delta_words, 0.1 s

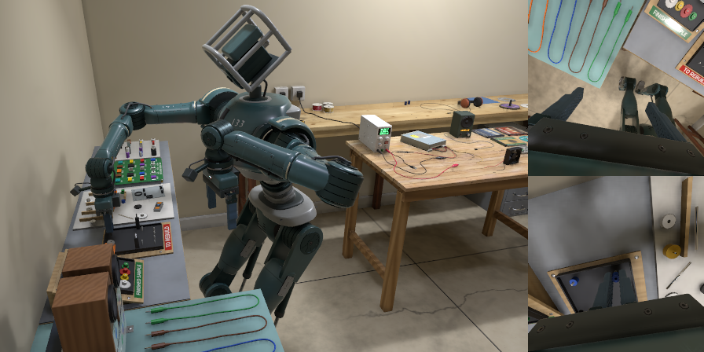R -495 712 1165, 0 100 0, -25 0 97, 13. L -105 523 923, 0 100 0, -49 0 87, 110. Base. Camera 755, 0 41 91, 100 0 0

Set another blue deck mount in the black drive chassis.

R down 5 close 3 L right 0 B500500500
